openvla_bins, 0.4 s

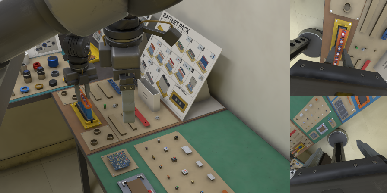R -35 2 740, 1 83 55, 10 55 -83, 110. L -229 0 1430, 2 83 55, 90 -26 36, 23. Base. Camera 868, -1 -83 -55

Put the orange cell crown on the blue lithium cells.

128 128 128 128 128 128 255 128 126 127 128 128 128 87 128 128 128
